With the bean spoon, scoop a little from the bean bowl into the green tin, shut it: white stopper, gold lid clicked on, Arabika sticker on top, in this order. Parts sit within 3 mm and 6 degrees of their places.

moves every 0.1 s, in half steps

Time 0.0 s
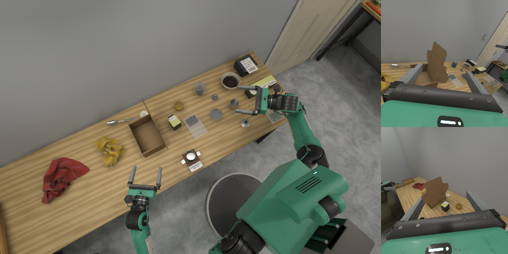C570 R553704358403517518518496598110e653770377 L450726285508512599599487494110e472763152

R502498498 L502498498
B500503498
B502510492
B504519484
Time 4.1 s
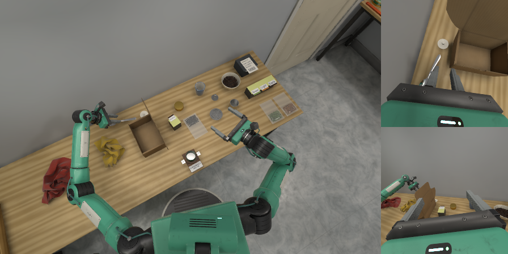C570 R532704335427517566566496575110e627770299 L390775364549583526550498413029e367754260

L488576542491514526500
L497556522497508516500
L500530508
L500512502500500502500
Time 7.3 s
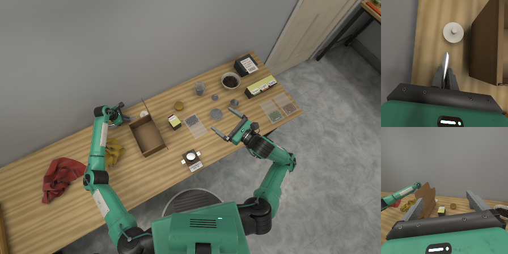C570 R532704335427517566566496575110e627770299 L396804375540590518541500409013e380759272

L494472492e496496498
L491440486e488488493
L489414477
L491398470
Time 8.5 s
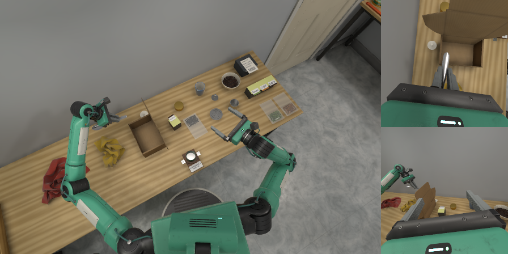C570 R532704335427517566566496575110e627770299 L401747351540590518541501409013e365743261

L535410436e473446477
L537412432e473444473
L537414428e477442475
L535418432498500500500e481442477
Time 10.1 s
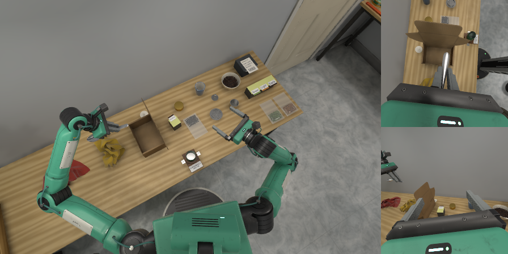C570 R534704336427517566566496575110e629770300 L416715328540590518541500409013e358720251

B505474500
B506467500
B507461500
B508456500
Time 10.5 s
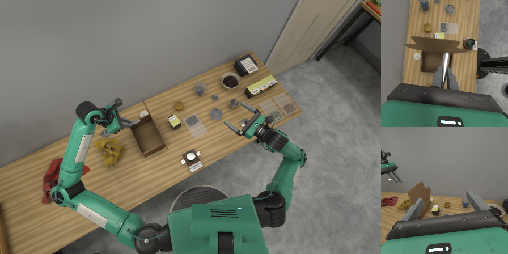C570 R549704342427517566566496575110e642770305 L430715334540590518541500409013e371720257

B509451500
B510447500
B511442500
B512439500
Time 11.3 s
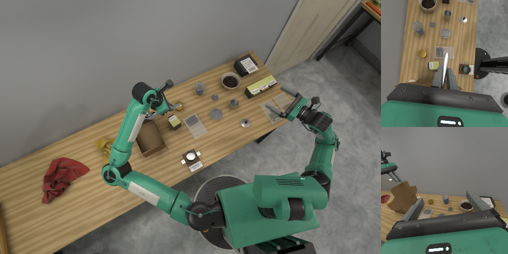C570 R599704364427517566566496575110e690770326 L480715355540590518541500409013e419720278

B514429500
B513428500
B513429500
B513429500
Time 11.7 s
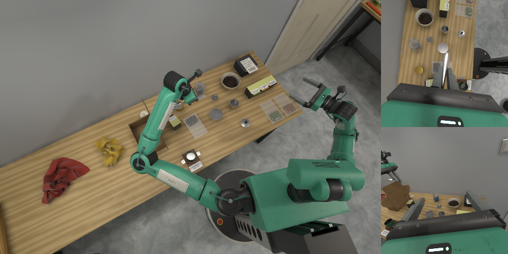C570 R628704377427517566566496575110e719770339 L509715368540590518541500409013e448720290

B513432500
B513434501
B512437501
B511440500
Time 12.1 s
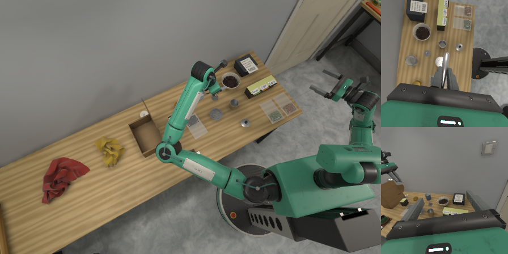C570 R654704389426517566566496575110e746770351 L535715380540590518541500409013e475720302

B510444499
B510449500
B509454500
B508460500
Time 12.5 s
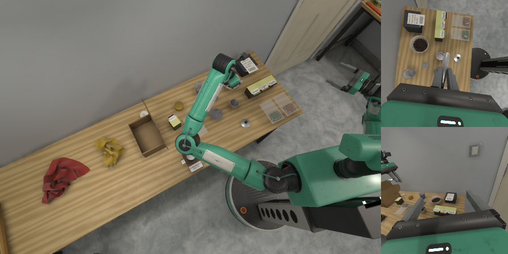C570 R674704397426517566566496575110e767770360 L556715389540590518541500409013e496720311

B506466500
B505472500
B504478500
B503484500
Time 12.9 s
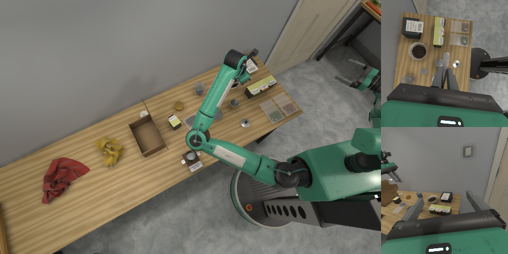C570 R685704402426516566566496575110e779770365 L566715393540590518541500409013e508720316

B502491500
hold
hold
hold
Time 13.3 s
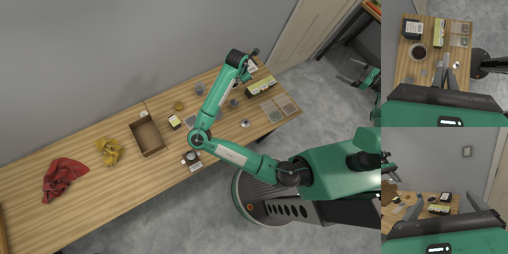C570 R686704402426517566566496575110e781770366 L567715394540590518541500409013e510720317

hold
hold
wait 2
L500498498
hold
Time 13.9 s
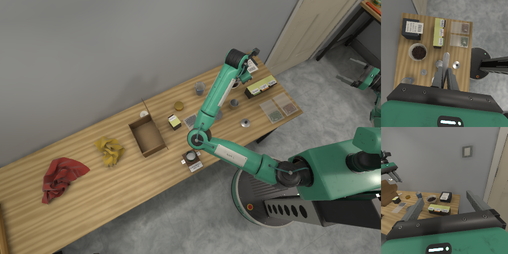C570 R686704402426517566566496575110e781770366 L567715394540590518541500409013e510720317

hold
L504516510500504498500
L505536526502506496500
L506556542502510496500
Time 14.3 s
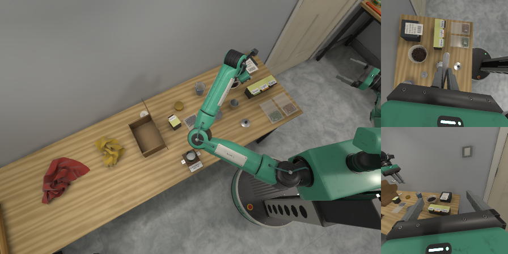C570 R686704402426517566566496575110e781770366 L568721398542589517538500408013e511722318

L508568552502512496500
L509576556502514494500
L509576558504514492500
L509574556504514494500
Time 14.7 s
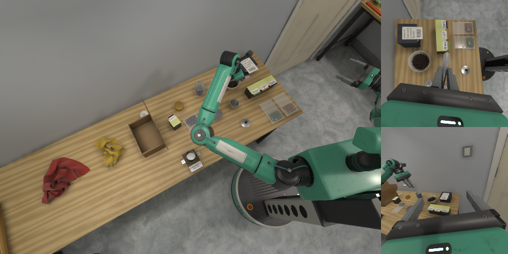C570 R686704402426517566566496575110e781770366 L569737411548587514528500404013e514730324

L508570552502512494500
L506556542502510496500
L505540528502506498500
L503518514502502498500
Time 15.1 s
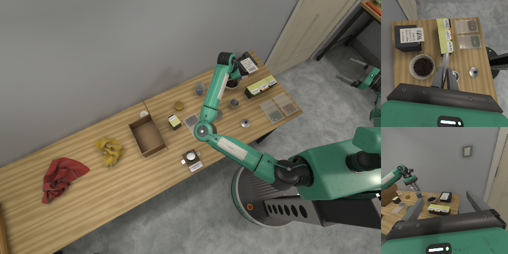C570 R686704402426517566566496575110e781769366 L571749419551585511522500402013e518736329

L502506504
hold
hold
hold
L516500511502504490500
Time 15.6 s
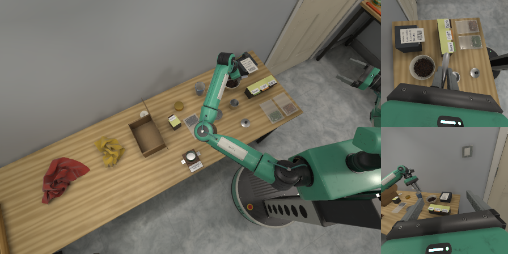C570 R686704402426517566566496575110e781770366 L571749420552585512522500402013e519736330

L533506528503506480500
L552514544505506468500
L568516557508508458500
L577518566508510450500
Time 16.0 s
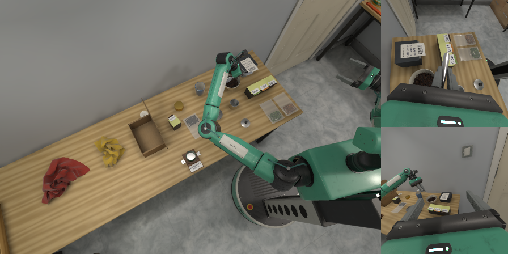C570 R686704402427517566566496575110e781770366 L581752429570571511516500401013e525743336

L579520568508510448500
L577526568506508448500
L569530561506508452500
L546536542504506462500
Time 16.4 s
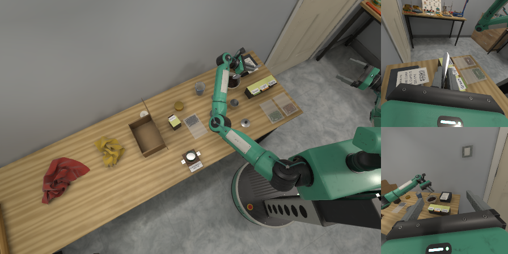C570 R686704402427517566566496575110e781769366 L597758444592539508508500400013e542754348

L517538523503502470500
L492536506503500476500
L480534497503500480500
L482534495
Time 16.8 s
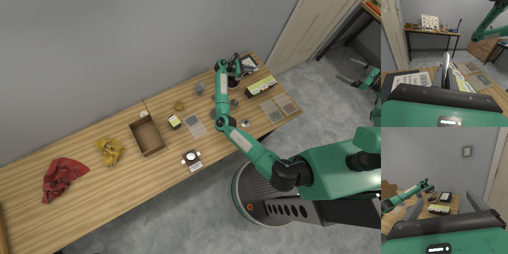C570 R686704402426517566566496575110e781769366 L597766447598521507507500400013e549761350

L488534497500500500500
L490534498500500508500
L490534496497500512500
L492534496497500522500
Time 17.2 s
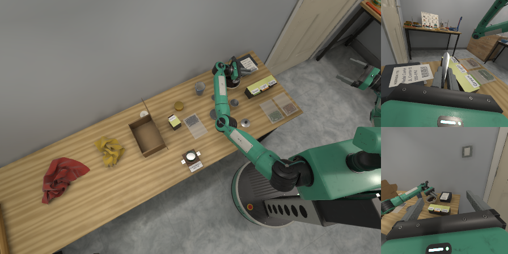C570 R686704402426517566566496575110e781769366 L595773447597523507507500400013e549762350

L492536498499500530500
L492536498498500536500
L490534496498500538500
L484532495498500538500
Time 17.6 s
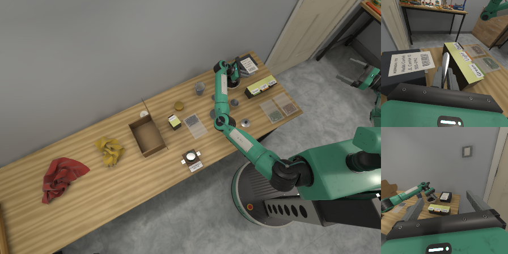C570 R686704402426517566566496575110e781770366 L594782447588547506507500400013e547758349

L480528497498500538500
L486522497496500538500
L494516498496500540500
L502512498498500540500
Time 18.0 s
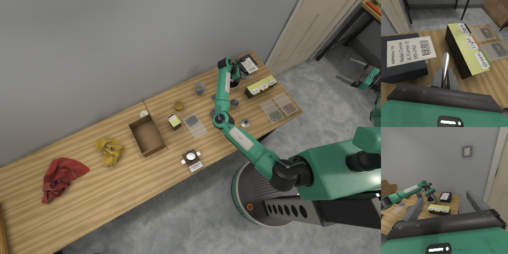C570 R686704402426517566566496575110e781770366 L591788446574567505507499400013e545753351

L508510498498500538500
L510506496498500538500
L512502499498500538500
L512496499498500540500
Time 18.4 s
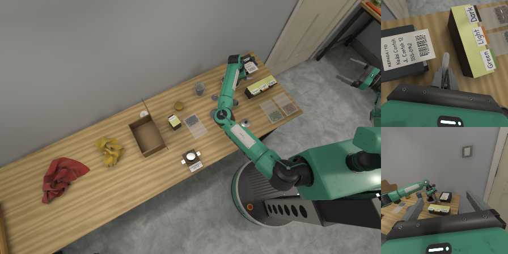C570 R686704402426517566566496575110e781770366 L593790446548588504507500400013e546747353

L510490498496500538500
L502480496497500532500
L492472490499496524500
L471466477499490512500
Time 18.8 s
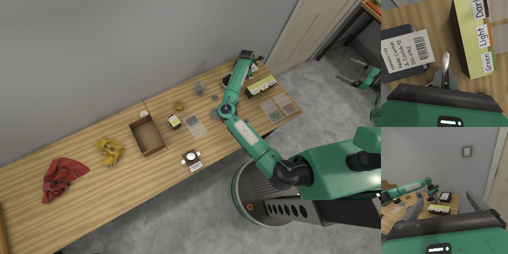C570 R686704402426517566566496575110e781769366 L594787446527596502508500400013e548740357

L450464462500484502500
L436466451500480498500
L434470445500478496500
L437474441500478496500
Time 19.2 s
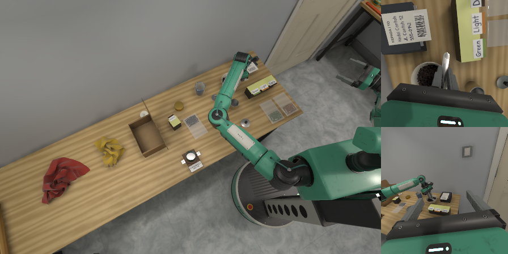C570 R686704402426517566566496575110e781770366 L581780437525597506523500403013e534739347

L437476437500478498500
L437480435500476498500
L439484435500476498500
L441486433500478498500
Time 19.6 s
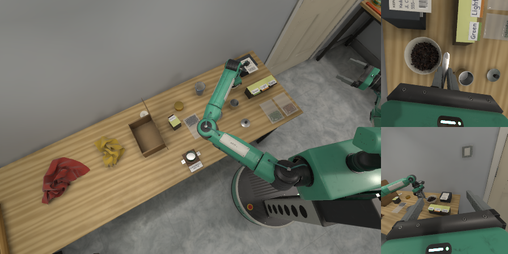C570 R686704402426517566566496575110e781770366 L568776423525596511540501408013e520738332

L443486431500478498500
L443490429500478498500
L443492427500478498500
L445494427500478498500
